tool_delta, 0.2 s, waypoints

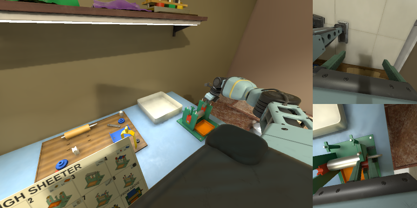R 375 480 638, -15 98 16, 82 3 57, 20. L -255 1026 -286, 1 100 0, -83 0 -55, 110. Base. Camera 1443, 0 59 81, 100 0 0

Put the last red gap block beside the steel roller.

R502500505500500500492 L500500500 B500500500
